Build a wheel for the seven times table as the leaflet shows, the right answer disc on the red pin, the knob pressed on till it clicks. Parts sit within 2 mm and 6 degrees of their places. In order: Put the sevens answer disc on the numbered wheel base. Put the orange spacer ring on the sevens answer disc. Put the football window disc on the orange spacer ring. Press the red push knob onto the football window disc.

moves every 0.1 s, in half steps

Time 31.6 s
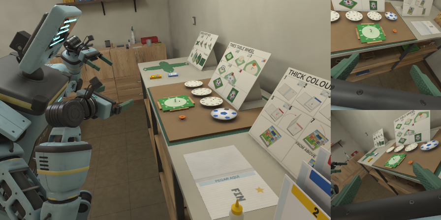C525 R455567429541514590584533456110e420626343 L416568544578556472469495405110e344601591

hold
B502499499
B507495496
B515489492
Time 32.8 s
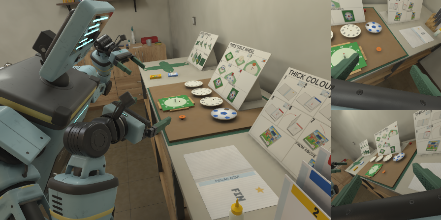C525 R488567389553514583577533445110e441626312 L466568509573556461456495410110e397601568

B548463474
B546464474
B544466475
B540469478
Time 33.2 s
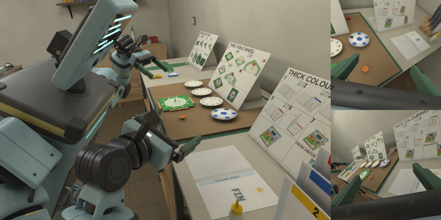C525 R505567365560514579572533439110e451626291 L492568485570557456449495414110e428601549

B535473481
B530477483
B524482486
B518487490
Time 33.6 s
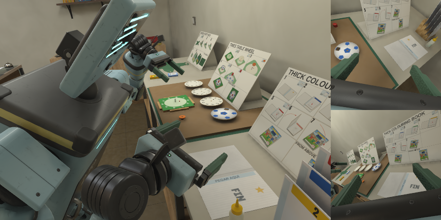C525 R514567349563514576569533436110e458626276 L507568470567557453445495416110e448601536

B511492494
hold
hold
hold
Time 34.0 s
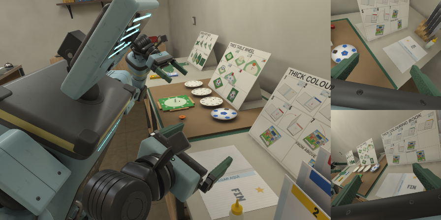C525 R515567347564514576569533436110e459626274 L509568469567556452445495417110e452601533

hold
hold
hold
hold
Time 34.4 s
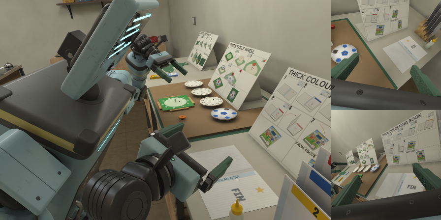C525 R515567347564514576569533436110e459626274 L509568468567556452445495417110e452601533

L502506520500496504500
L509514542502490511500
L516524565503486517500
L519530586503482521500
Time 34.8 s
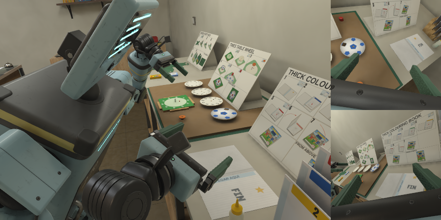C525 R515567347564514576569533436110e459626274 L512572479565563458452492413110e451603533

L519532598504478526500
L519534598504478526500e479496503
L519534598505478527500e467480511
L518534601505476527500e463472513
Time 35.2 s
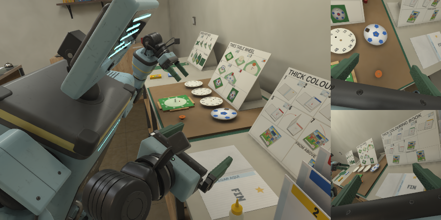C525 R515567347564514576569533436110e459626274 L515579498558575469467487407110e446603534

L520532600505476525500e468468512
L520532600505478525500e483466510
L520532600507478526500e498470508
L520532600505476525500
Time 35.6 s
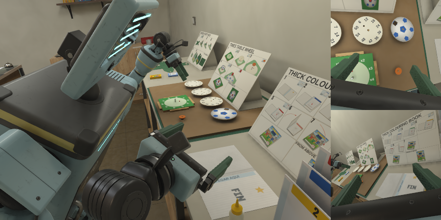C525 R515567347564514576569533436110e459626274 L520587522545587482488486402110e442596536

L520532600504476526500
L519532598505478527500
L519532598507478526500
L519532598505476525500
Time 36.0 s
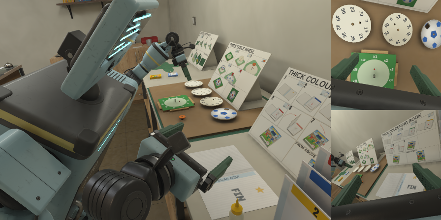C525 R515567347564514576569533436110e459626274 L524594544529595491507488401110e446589537

L521532597505476525500
L522538594505478525500
L522552583505478525500
L523566566505478525500
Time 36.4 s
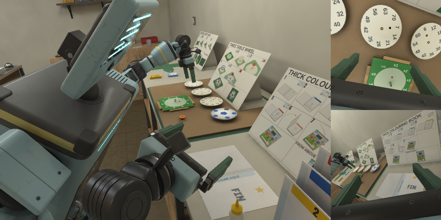C525 R515567347564514576569533436110e459626274 L528605563511599497526494404110e454578537

L518564543505482520500
L512554521507486515500
L507530508504492507500
L504510502
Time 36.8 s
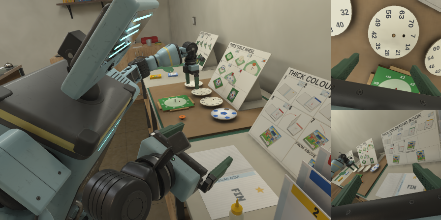C525 R515567347564514576569533436110e459626274 L530614567502600500534500406110e460573535

hold
hold
L508518498500500500500
L516538495
L516544495
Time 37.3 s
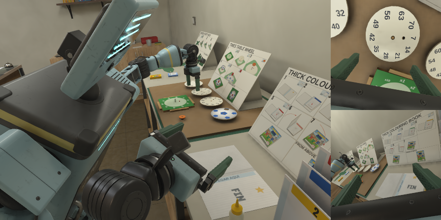C525 R515567347564514576569533436110e459626274 L532618567502600500534500406110e461573535

L512540497
L509532499
L508522502
L512512504
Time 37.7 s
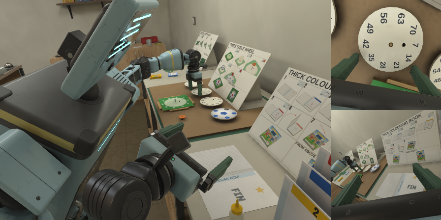C525 R515567347564514576569533436110e459626274 L534625567502600501534500406110e462572534

L514504503
L508500502
hold
hold
L500500500500498500493
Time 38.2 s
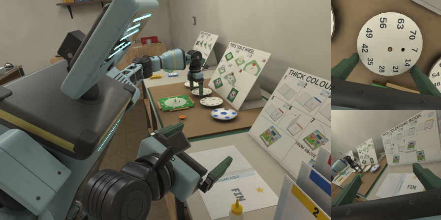C525 R515567347564514576569533436110e459626274 L535626567502600501534500406110e465571533

hold
hold
hold
hold
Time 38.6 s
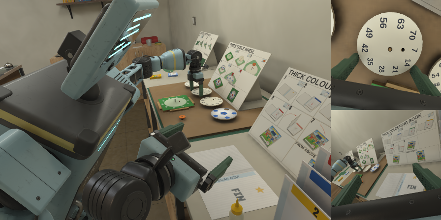C525 R515567347564514576569533436110e459626274 L536626567502600501535500406109e465571533

hold
hold
L500500500500500500492
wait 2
L500478500501486502500
L497458499501472502500
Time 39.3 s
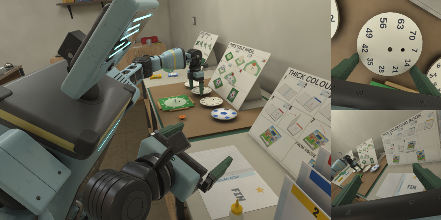C525 R515567347564514576569533436110e459626274 L536623567501600501541500409108e465571533

L489452490500466500500
L480458482498466501500
L472474473499466503500
L465490465501466502500
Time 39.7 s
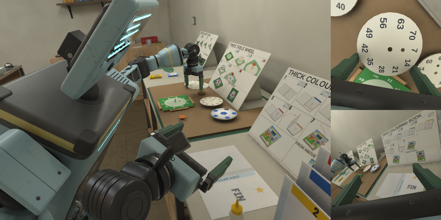C525 R515567347564514576569533436110e459626274 L531615563501600502563501423108e460572535

L463498462500464500500
L460500461498464501500
L460500461499464503500
L463502462501464502500
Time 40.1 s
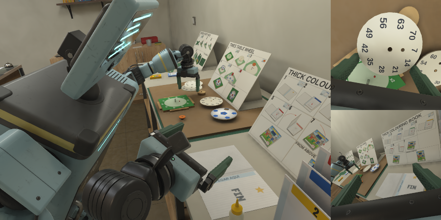C525 R515567347564514576569533436110e459626274 L523615554501600502582500443108e451583537

L463502462501464502500
L462502460498466501500e469530500
L462502460498466501500e469522500
L461502463499464503500e471520499
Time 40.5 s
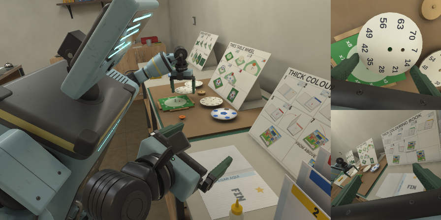C525 R515567347564514576569533436110e459626274 L515616545501600502594500467108e444591537

L461502463498464501500e467514499
L463502462498464501500e465506500
L463502462501464502500e467506499
L466504462501466502500e467502499
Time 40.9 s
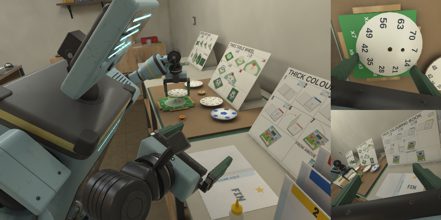C525 R515567347564514576569533436110e459626274 L506616537500600503600500493108e437593536

L474518472498478501500e467498499
L484526481498488501500e471500499
L493518492e486498499
hold
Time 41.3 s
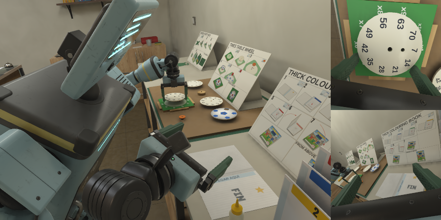C525 R515567347564514576569533436110e459626274 L503620534499600502600501502108e431593536

hold
hold
L502504499
L504508495e498494501
Le498494501
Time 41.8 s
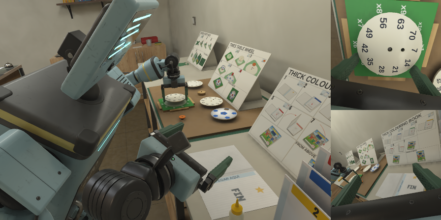C525 R515567347564514576569533436110e459626274 L504621533499600502600501502108e431592536

L501502497
hold
hold
L500506500
L500512500e491492501
